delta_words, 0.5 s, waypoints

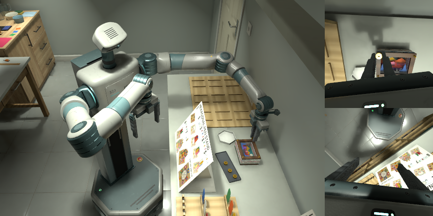R -98 891 861, 0 100 0, 71 0 71, 128. L 502 1144 1007, 0 100 0, 20 0 -98, 20. Base. Camera 1227, -2 67 75, 100 3 0

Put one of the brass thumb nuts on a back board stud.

R right 0 tipaway 0 L left 1 down 2 cw 66 close 2 B500500500
